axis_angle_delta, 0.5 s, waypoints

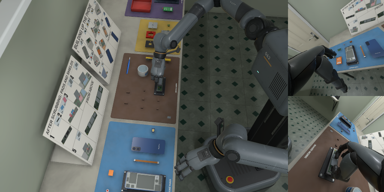R 498 -327 853, 0 -1 -100, 50 87 0, 10, tips 17 27 108, 25 63 109, 6 44 65, -13 42 58. L 561 239 1066, 0 0 -100, -100 0 0, 96, tips 17 13 122, 29 -106 123, 6 -107 125, -18 -107 121. Camera 841 580 2074, -16 -56 -82, -96 28 -1

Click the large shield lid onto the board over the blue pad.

right position: 0.2 0.2 -0.7; rotation: -0.08 -0.02 1.00 0.4; gripper: 0.0; thumb: 0.0 0.3 -0.2; index: 0.0 -0.4 -0.1; middle: 0.0 0.0 0.0; ring: 0.0 -0.1 0.1
left position: 0.0 0.0 0.0
